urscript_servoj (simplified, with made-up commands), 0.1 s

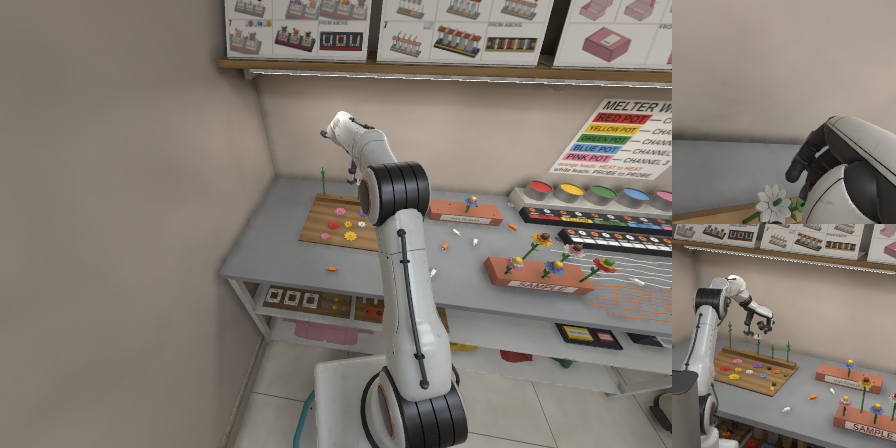R joints -4 39 64 -55 70 51, 819 -52 143, 0 0 -100, 60 -80 0, 31, tips 22 30 158, 23 104 160, 9 62 105, -14 57 93, -31 55 84. Torso joints 419. Base. Camera 24 147 688, 70 -8 -71, -12 -99 0
servoj([-0.0622, 0.6778, 1.1218, -0.9583, 1.2253, 0.8965])
rq_move(196)
set_thumb([0.022, 0.030, 0.158])
set_index([0.023, 0.104, 0.160])
set_middle([0.009, 0.062, 0.105])
set_ring([-0.014, 0.057, 0.093])
set_little([-0.031, 0.055, 0.084])
set_torso([0.419])
set_base([0.000, 0.000, 0.0000])

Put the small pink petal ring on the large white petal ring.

servoj([-0.0758, 0.6459, 1.1243, -0.9735, 1.2774, 0.8870])
rq_move(197)
set_thumb([0.023, 0.029, 0.158])
set_middle([0.009, 0.062, 0.106])
set_ring([-0.014, 0.057, 0.094])
set_little([-0.030, 0.055, 0.084])
